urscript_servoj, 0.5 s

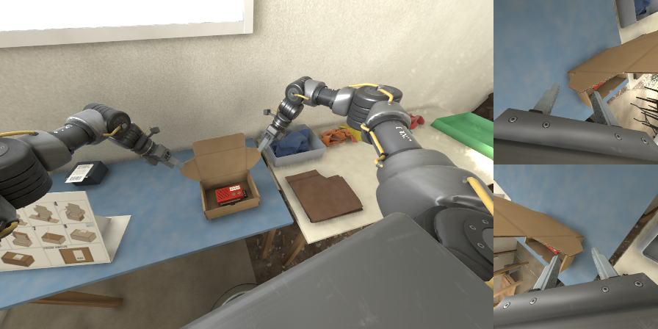R joints 88 44 -97 66 -67 28 -94, 619 -329 1011, 4 50 -86, 53 -74 -40, 59. L joints 90 8 -106 48 -60 35 -86, 662 58 1011, -7 -49 -87, -68 -61 40, 60. Torso joints 824. Base. Camera 123 -32 1519, 62 -27 -74, -40 -92 0
servoj([1.5402, 0.7597, -1.6881, 1.1566, -1.1637, 0.4931, -1.6469]) # right
rq_move(118) # right
servoj([1.5772, 0.1434, -1.8422, 0.8309, -1.0393, 0.6089, -1.5024]) # left
rq_move(115) # left
set_torso([0.824])
set_base([0.000, 0.000, 0.0000])

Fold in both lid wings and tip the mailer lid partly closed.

servoj([1.5141, 0.7151, -1.6250, 1.2308, -1.1522, 0.4097, -1.4685]) # right
servoj([1.5596, 0.0807, -1.7816, 0.8373, -1.0448, 0.5323, -1.3708]) # left
set_base([0.000, 0.000, -0.0001])
